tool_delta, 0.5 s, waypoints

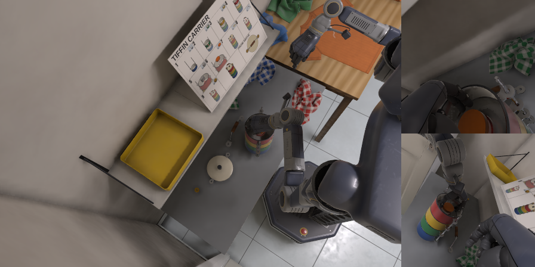R 267 1111 697, -10 99 -9, -75 -14 -65, 24, tips 15 20 124, 15 74 125, 6 44 74, -10 40 66, -22 39 60. L 99 1274 482, 0 100 0, 97 0 -24, 58, tips 15 -10 124, 24 -83 126, 6 -83 125, -10 -41 63, -22 -40 57. Base. Camera 1484, -12 93 34, 99 13 0

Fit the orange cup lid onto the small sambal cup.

R500500500500500501501t500501500i500499500m500500500r500500500l500500500 L499502485499499501501t500501500i500500500m500500500r500501503l500500501 B499500500
